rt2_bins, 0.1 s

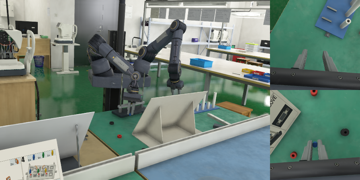R 560 -53 840, 22 -14 -97, -52 -85 0, 13. L 353 349 889, -27 33 -90, 77 64 0, 40. Base. Camera 1974 -493 1389, -92 30 -26, 29 95 7

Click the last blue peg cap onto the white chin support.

0 115 135 137 128 128 131 255 126 146 131 130 129 131 163 128 128 128
